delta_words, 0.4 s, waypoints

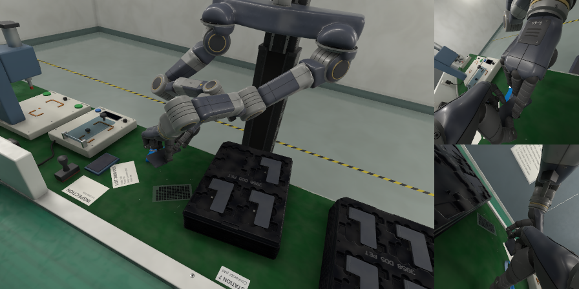R -82 510 650, -44 85 -29, -25 -43 -87, 72, tips 15 -12 123, 15 105 123, 6 44 74, -10 40 66, -22 39 59. L -130 504 601, -7 100 -4, 62 1 -78, 19, tips 17 -23 107, 17 -69 108, 6 -45 63, -10 -43 56, -22 -41 51. Camera 563, 5 60 80, 100 -9 0

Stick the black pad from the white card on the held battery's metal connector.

R right 1 up 2 away 2 tipaway 0 open 1t500500500i500500500m500500499r500499500l500500500 L right 0 ccw 1 close 15t500492497i501508497m500500500r500500500l500500500
